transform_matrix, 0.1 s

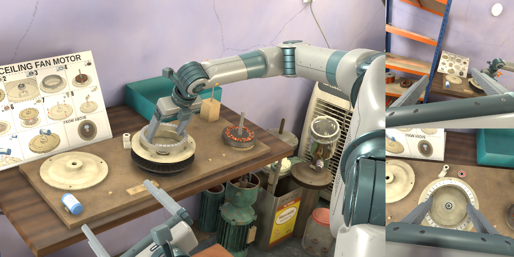R 631 -402 120, 34 -25 -91, -59 -81 0, 101. L 502 201 307, 77 -63 -8, -55 -72 43, 128. Base. Camera 190 914 920, 23 -85 -48, -95 -31 10
right matrix: 0.730 -0.592 0.340 0.631 -0.537 -0.806 -0.251 -0.402 0.422 0.001 -0.906 0.120; gripper: 0.101
left matrix: 0.327 -0.545 0.772 0.502 0.288 -0.720 -0.631 0.201 0.900 0.428 -0.079 0.307; gripper: 0.128
base: 0.000 0.000 0.000

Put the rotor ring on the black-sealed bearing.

right matrix: 0.730 -0.592 0.342 0.630 -0.536 -0.806 -0.251 -0.402 0.424 0.000 -0.906 0.119; gripper: 0.116
left matrix: 0.326 -0.546 0.772 0.502 0.289 -0.720 -0.631 0.202 0.900 0.428 -0.077 0.307
